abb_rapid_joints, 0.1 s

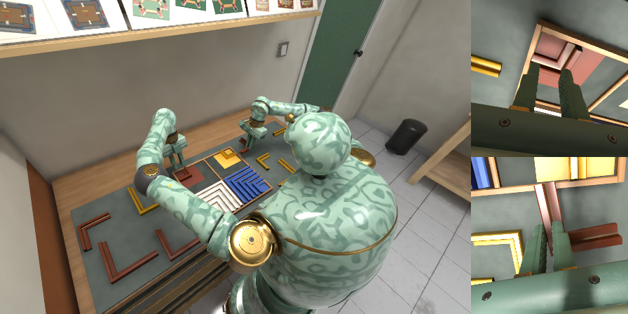R joints 98 39 -81 99 -118 106 108, 517 -142 78, -4 20 -98, 99 14 -1, 9. L joints 109 26 -98 63 150 -123 87, 585 203 89, -25 -3 -97, 14 -99 0, 24. Torso joints 245. Base. Camera -29 414 773, 53 -46 -71, -60 -80 7
T_ROB_R: MoveAbsJ [97.8,39.1,-80.9,99.2,-118.2,106.4,108.3], vmax, fine, tool0;
T_ROB_R: g_MoveTo 8.9;
T_ROB_L: MoveAbsJ [108.8,26.5,-97.7,62.7,150.2,-123.2,87.1], vmax, fine, tool0;
T_ROB_L: g_MoveTo 23.9;
Set_torso [244.6];
Set_base [0.0,0.0,0.0];

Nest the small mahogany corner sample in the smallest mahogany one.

T_ROB_R: MoveAbsJ [98.2,32.2,-80.3,97.2,-119.7,106.5,113.9], vmax, fine, tool0;
T_ROB_R: g_MoveTo 0.0;
T_ROB_L: MoveAbsJ [109.8,35.9,-98.5,68.0,147.5,-119.0,92.3], vmax, fine, tool0;
